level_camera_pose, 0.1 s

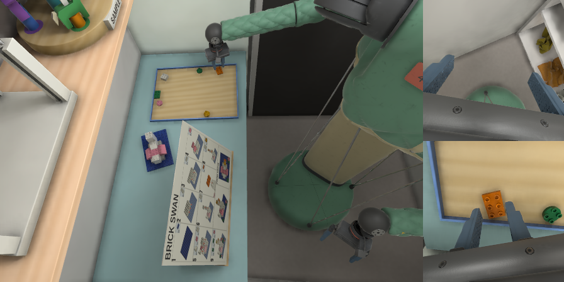R -68 994 872, 0 100 0, -95 0 -31, 35. L 373 1059 0, -32 86 -39, -78 0 63, 110. Base. Camera 1049, -10 91 41, 99 11 0
R483748468500600500405500469035 L593765250468586461422500563110 B500500500

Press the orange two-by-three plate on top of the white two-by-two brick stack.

R483753468
